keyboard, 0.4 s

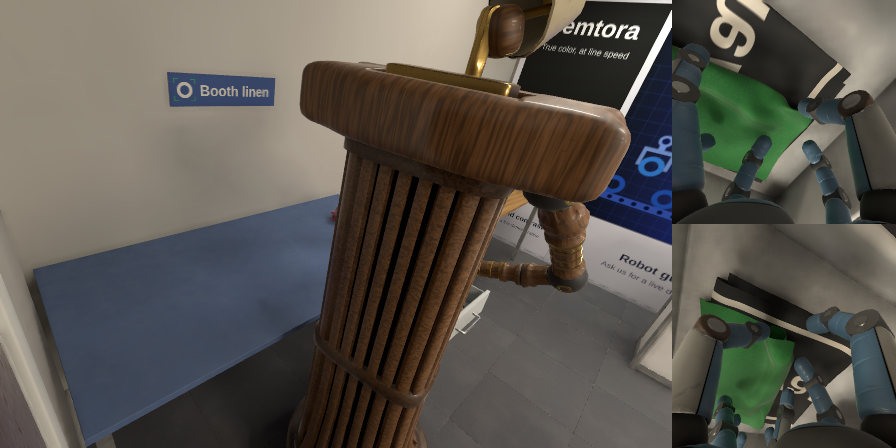R 542 1005 1180, -9 99 9, -42 -12 90, 50, tips 0 -37 179, 50 0 179, 0 33 178, -129 0 171. L 662 1005 1334, -8 99 9, -57 -12 81, 55, tips 0 37 179, 116 0 177, 0 -37 179, -50 0 179. Base. Camera 1703, 7 47 88, 99 -14 0

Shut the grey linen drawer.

R> d1 r5 w1 z4 L> r5 x1
